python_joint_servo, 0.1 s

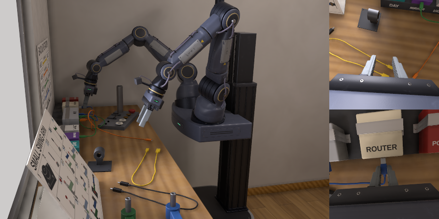R joints 13 47 13 77 -40 45 18, 625 -264 61, 26 0 -96, -1 -100 0, 14. L joints 26 4 7 123 -25 23 -3, 418 337 141, 44 0 -90, 2 -100 0, 40. Torso joints 430. Base. Camera 646 1603 548, -24 -93 -27, -97 24 1
right.servo_j([0.223, 0.823, 0.223, 1.340, -0.689, 0.791, 0.311])
right.gripper.move(0.014)
left.servo_j([0.455, 0.076, 0.125, 2.151, -0.430, 0.394, -0.045])
left.gripper.move(0.040)
torso.move(0.430)
base.move(0.000, 0.000, 0.000)

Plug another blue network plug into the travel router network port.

right.servo_j([0.218, 0.831, 0.221, 1.327, -0.695, 0.794, 0.304])
right.gripper.move(0.008)
